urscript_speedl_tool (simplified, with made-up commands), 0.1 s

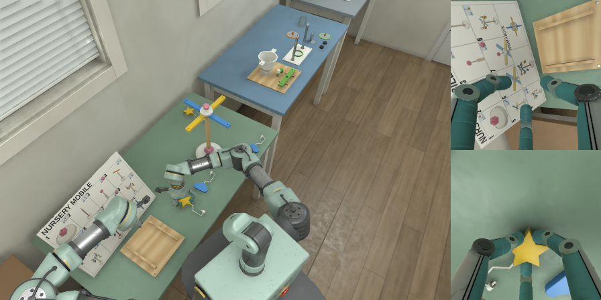R -201 1281 698, 0 100 1, 39 0 92, 31, tips 0 -11 147, 14 10 149, -36 21 147. L -357 1021 482, -25 91 33, 90 34 -25, 46, tips 0 31 147, 27 -15 147, -27 -16 147. Base. Camera 1298, 0 79 62, 100 0 0

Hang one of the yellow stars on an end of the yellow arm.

right: speedl(in_tool([-0.001, -0.002, -0.014, 0.00, 0.00, 0.00]), a=5)
right: rq_move(226)
right: set_thumb([0.000, -0.017, -0.006])
right: set_index([0.000, 0.000, 0.000])
right: set_middle([0.000, 0.000, 0.000])
left: speedl(in_tool([0.000, 0.000, 0.000, 0.00, 0.00, 0.00]), a=5)
left: rq_move(173)
left: set_thumb([0.000, 0.000, 0.000])
left: set_index([0.000, 0.000, 0.000])
left: set_middle([0.000, 0.000, 0.000])
set_base([0.000, 0.000, 0.00])
